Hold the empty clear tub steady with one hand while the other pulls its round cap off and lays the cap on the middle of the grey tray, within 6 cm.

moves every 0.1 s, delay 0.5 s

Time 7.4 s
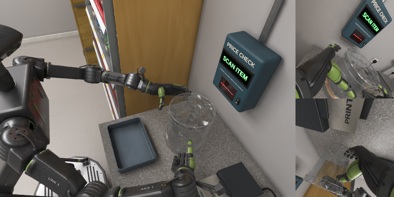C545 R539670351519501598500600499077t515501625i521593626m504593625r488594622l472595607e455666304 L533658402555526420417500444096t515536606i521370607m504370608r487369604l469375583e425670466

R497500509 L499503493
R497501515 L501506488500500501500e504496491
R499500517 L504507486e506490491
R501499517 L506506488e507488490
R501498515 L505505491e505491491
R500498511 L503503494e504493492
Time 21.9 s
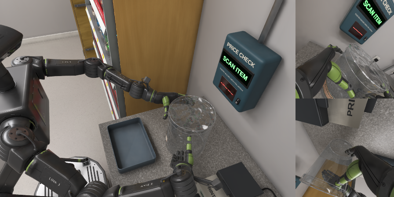C545 R539671355518499598500600501096t515488623i521606624m504609626r488606622l472604602e455668305 L537665394555526420418500443096t516536606i518387616m504370608r488369605l469375583e429656463

Ri496500500m501449480r500456492l502473506
Ri495499500m502446456r502439465l506442492
Rm502467457r503453448l507442463
Ri498500500m501489474r502480456l505466455
Rr501497479
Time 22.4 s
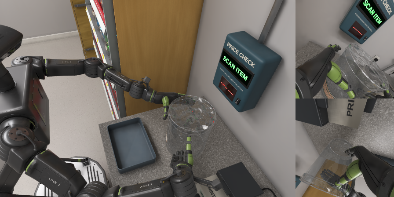C545 R538671355518499598500600501096t515488623i521606624m504606625r488606622l472604602e455668305 L537665394554526420417500444096t515536607i521372608m504370608r488369605l469375583e429656463

Rm501499495l499502489
Rt500506501i500497501r500501498l500501495
R498496500t500516501i500489502 L498497501
R498492499t500516498i500489501 L497496501
R498489498t500513494i500487497 L496496501
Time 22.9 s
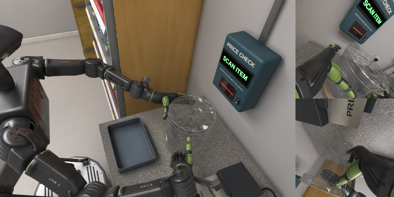C545 R538671355518499598500600501072t515488623i515606624m506544578r490540570l479537568e455668305 L537665394554526420417500444096t515536606i521370607m504370608r488369605l469375583e429656463

R498487498499500500500t500512486i500489491 L496496501
R498487499498500500500t501510486i501486483 L496496501
R498487499497500500500t500505491i501489486 L496496501
R498487499497500501500t500505495i500497493 L496496501
R498487499497500501500t500502499 L496496501
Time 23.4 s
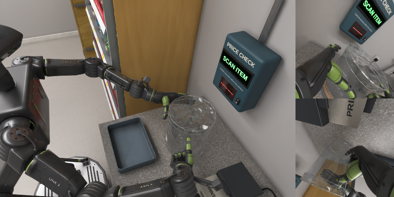C545 R538670355518499598500600501052t515502624i515595626m507544574r490541566l479539560e455667305 L537664394554526420417500444096t515536606i521370607m504370608r488369605l469375583e429655464

R498487500497500500500t500504498i500497498m500500499r500500499l500501499 L497497501
R498487501497500500500t500501499i500499499m499500500
R498487501497500500500t500505498i500497499 L498498501
R499486502497500501500t501500500i500499500
R499487503496500501500t500499500i500499500r500500501
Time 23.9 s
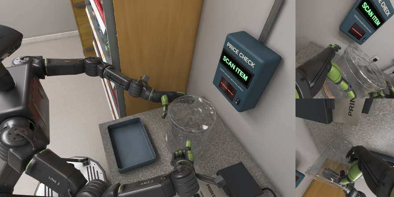C545 R538664353518503598499600497029t516516608i516577608m507544574r490541566l479539560e457663305 L536663395554526420417500444096t515536606i521370607m504370608r488369605l469375583e429655465

R498487503496500500500
R498489504496500500500t500499500
R499491505496501501500
R500494506497501501500
R499496506497500500500
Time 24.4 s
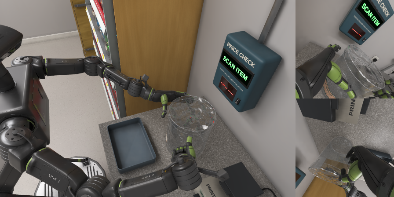C545 R539657353518509598498600491024t516520606i516575607m506544574r490541566l478540559e459656307 L535662395554526420417500444096t515536606i521370607m504370608r488369605l469375583e429655466

R499497509
R500497512
R500498512
R500499510
R500499508
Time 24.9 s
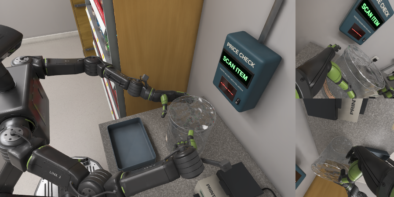C545 R539653355519516597497599484025t516519606i516575607m506544574r490540566l478540559e461652309 L535662395554526420417500444096t515536606i521370607m504370608r488369605l469375583e429655466

R499499506
R499499506
R499499505
hold
R498498502
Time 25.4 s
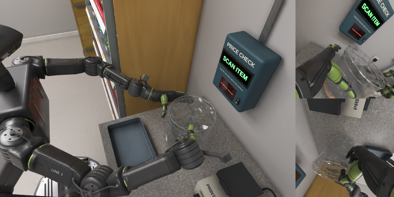C545 R540653360518517597497599483025t516519606i516575607m506544574r490541566l478540559e462652312 L535662395554526420417500444096t515536606i521370607m504370608r488369605l469375583e429655466

Rt501505500i501495500
hold
Rt500504500i500495500
Ri500495500
hold
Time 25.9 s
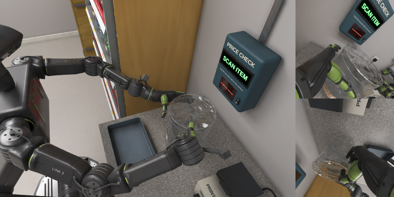C545 R540653363518517597497599483025t516519606i516575607m506544574r490541566l478540559e463652313 L535662395554526420417500444096t515536606i521370607m504370608r488369605l469375583e429655466

Rt501502500i501495500
Rt501503500i501495500
Rt501504500i501495500
Rt499499500i500495500
Ri500495500
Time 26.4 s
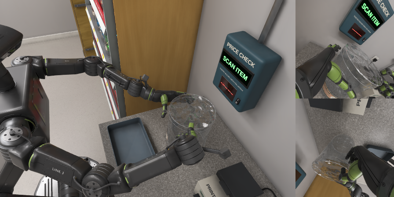C545 R540653363518517597497599483018t517523606i517569607m506544574r490541566l478540559e463652313 L535662395554526420417500444096t515536606i521370607m504370608r488369605l469375583e429655466

Ri500495500
Rt500499500i500495500
Ri500495500
Ri501495500
Rt501506498i501496497r500500499
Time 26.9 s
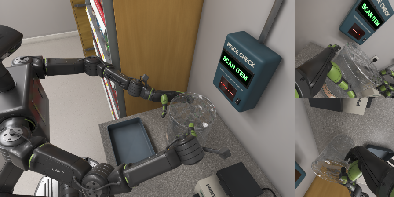C545 R540653363519517597497599483012t517526607i518562608m506543574r490541566l478540559e463652313 L535662395554526420417500444096t515536606i521370607m504370608r488369605l469375583e429655466

Rt501513495i502491493m501500497r500500497l501500498
Rt501519492i503485488
Ri504482487m500500497r500500497l501500497
Rt501515492m500500497r500500497
Rt501514492m500500497r500500497l500500498
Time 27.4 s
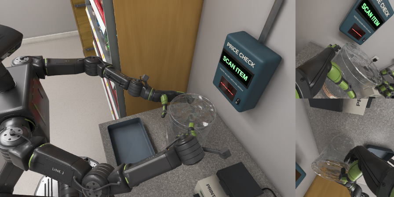C545 R540653363519517597497599483011t517523607i519556609m506543574r490541566l478540559e463652313 L535662395554526420417500444096t515536606i521370607m504370608r488369605l469375583e429655466

Rm500500497r500500497l500500498
hold
Rm500500497r500501497l500501498
R498499501
R498496501m500500497r500501497l500501498 L500499500
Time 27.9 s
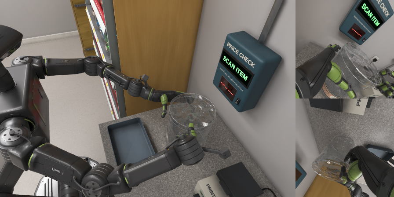C545 R540653363519516597498599484009t517528608i518560610m506544570r490540562l479540556e463652313 L535662395554526420417500444096t515536606i521370607m504370608r488369605l469375583e429655466

R498491501 L501499499
R498486501 L500498498
R498483501m500501499r499501499l500501499 L498498498
R498480503 L498498498
R498477504 L498499498
R498475504 L498499499
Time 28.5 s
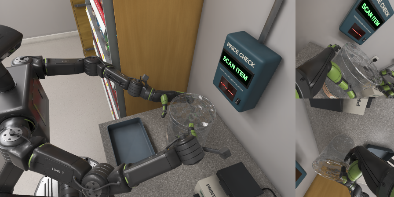C545 R540652363519517597497599483009t517528608i518560610m506544564r490541557l478541552e463651314 L536662395554526420417500444096t515536606i521370607m504370608r488369605l469375583e429655465

R498476502t499515489i504483489r500501500 L497499499
R498479501
R498485501
R498492500
hold
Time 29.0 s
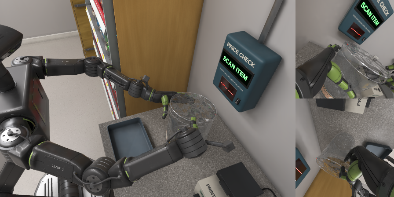C545 R540643363518517597497599483009t519527609i518559608m506544563r490542556l478542551e464645316 L536662393554526420417500444096t515536606i521370607m504370608r488369605l469375583e429655464

R498499501500500500500
hold
R493498498
R484498490
R474498482
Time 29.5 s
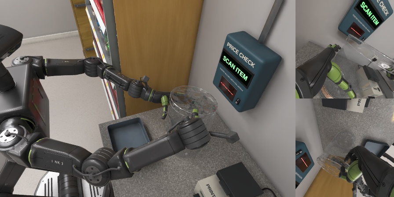C545 R541635364518517597497599483009t519527609i518559608m506545563r490543556l478542551e465638319 L536662393554526420417500444096t515536606i521370607m504370608r488369605l469375583e429655464

R463496477t498515488i504483490e484519462
R455495476e476513452
R451495478e469507449
R449497482501498500500
R449499484501496500500
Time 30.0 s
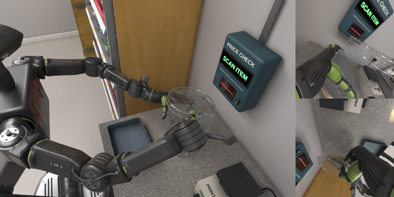C545 R537635361519517597497598483009t519527609i518559608m506545563r490543556l478542551e464640316 L536662393554526420417500444096t515536606i521370607m504370608r488369605l469375583e429655464

R451502485502492500500
R453509487504488501500
R456517489506485501500
R462528493506483500500
R471537497506483500500
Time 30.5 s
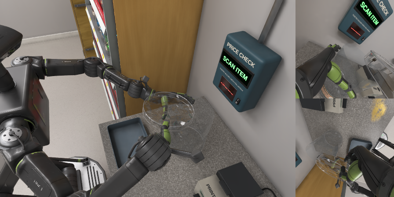C545 R512633349518517597497599484009t518528609i518560609m506545563r490543556l478542551e450647291 L536662393554526420417500444096t515536606i521370607m504370608r488369605l469375583e429655464

R482545501505485500500
R493549503504488500500
R501551504503490500500t498514489
R505548505503492500500
R506542504
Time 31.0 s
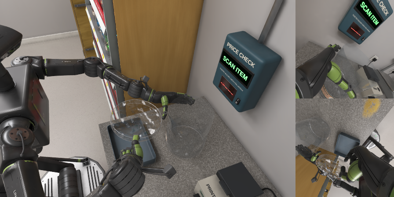C545 R489643344495509599500600491009t518528609i518560609m506545563r490543556l478542551e430649274 L536662393554526420417500444096t515536606i521370607m504370608r488369605l469375583e429655464

R505534503
R503524502
R502515501 L498498501
R501506501
hold
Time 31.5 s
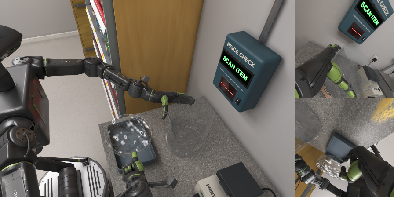C545 R488669345476501597500600499009t518528609i518560609m506545563r490543556l478542551e426652272 L536662393554526420417500444096t515536606i521370607m504370608r488369605l469375583e429655464

hold
hold
R498504501498500499500
R499511503496499499500
R499515504494499499500t498514489
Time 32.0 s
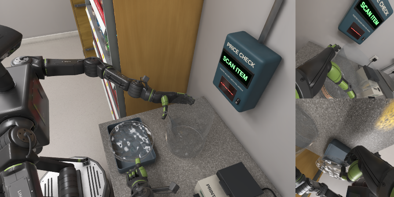C545 R490679346476502597501600498009t517528609i518560609m506545563r490543556l478542551e428656274 L536662393554526420417500444096t515536606i521370607m504370608r488369605l469375583e429655464

R499515505494500498500
R498513506
R497512505498500500500
R497509503496500499500
R498507502493500498500
R498505501492500498500
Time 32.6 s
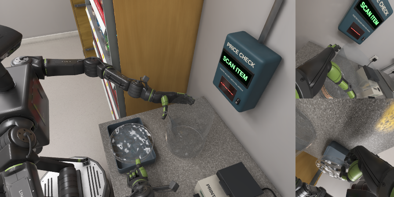C545 R490685347475508596502600492009t517528609i518560609m506545563r490543556l478542551e429658275 L536662393554526420417500444096t515536606i521370607m504370608r488369605l469375583e429655464

R499504501493500498500t500511493i503485491
R499502501t500504498i501494497
R498501501498500499500t499498501i500500499
Rt499496501i500503499
Rt499494500i500505499
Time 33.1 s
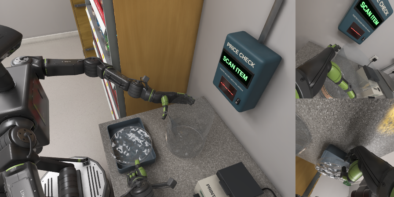C545 R489691348475516596504599485009t515529608i518561610m506545563r490543556l478542551e429659275 L536662393554526420417500444096t515536606i521370607m504370608r488369605l469375583e429655464

Rt500494500i499507499m500499505r500499502l501498502
Rt501499498m500500506r500498506l500499503
Rt502503498i500502498m500500506r500499504l501498505
R499498500i500500499m500500506l500499503
Rr500500502
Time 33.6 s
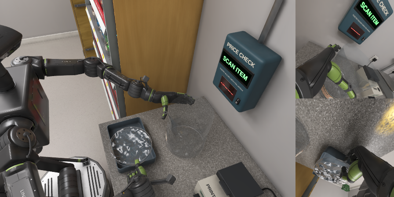C545 R489692348476523594506597478011t515527609i518561610m506545563r490543556l478542551e429659275 L536662393554526420417500444096t515536606i521370607m504370608r488369605l469375583e429655464

Rt501501500m500500503l500500502
Rr500500502
Rt500501500m500500501r500500502
R499499500r500500502l501500502 L498498501
R500499496r500500502 L495498504501499500500
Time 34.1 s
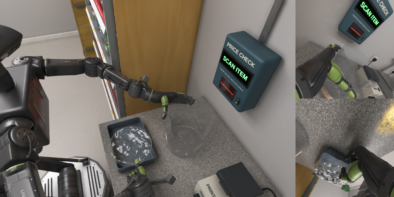C545 R489693348476523594506597478015t517525606i517568608m506544571r490541561l478540556e429659275 L536662393554526420417500444096t515536606i521370607m504370608r488369605l469375583e429655464

R501498490t500498500i500501500 L492497507501497500500
R502495484r500499501 L486492509500492500500
R504491480500500500500t499494500i499505500r500499501 L481485510499488499500e497502509
R504483479t498491500i499509499 L478478508499486499500e499495506
R504475480t499495500i499505499 L478474506500486499500
R503468483t499490507i499510507 L481474503500488500500
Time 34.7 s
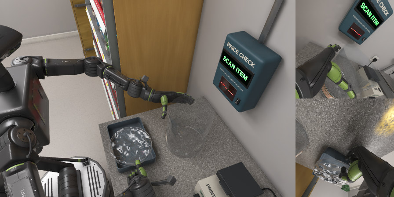C545 R490693347476523594506597478014t517527606i517568608m506544574r490541565l479539559e429659275 L535662394555527421418500443096t515536606i521370607m504370608r488369605l469375583e429655464

R502466487 L485476501500491500500
R501471492i499506505 L490481500500495500500
R500480496 L494487501500497500500
R499489499 L497493500
L498496500
